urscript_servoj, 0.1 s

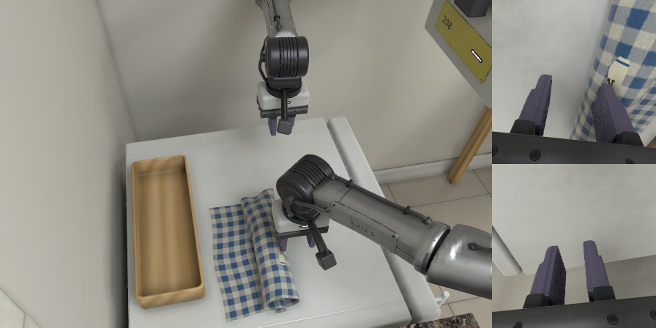R joints 83 10 -89 93 83 -90 -5, 481 51 143, 0 0 -100, 100 -3 0, 22. L joints 78 53 -94 105 79 -78 142, 498 279 63, 0 0 -100, 100 -2 0, 45. Torso joints 355. Base. Camera 670 678 786, -12 -63 -77, -98 18 0
servoj([1.4556, 0.1746, -1.5599, 1.6265, 1.4561, -1.5700, -0.0929]) # right
rq_move(194) # right
servoj([1.3527, 0.9286, -1.6396, 1.8308, 1.3827, -1.3681, 2.4718]) # left
rq_move(132) # left
set_torso([0.355])
set_base([0.000, 0.000, 0.0000])

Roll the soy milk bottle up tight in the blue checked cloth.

servoj([1.4559, 0.1751, -1.5594, 1.6275, 1.4566, -1.5703, -0.0925]) # right
servoj([1.3599, 0.8675, -1.6198, 1.7053, 1.4085, -1.3800, 2.4031]) # left
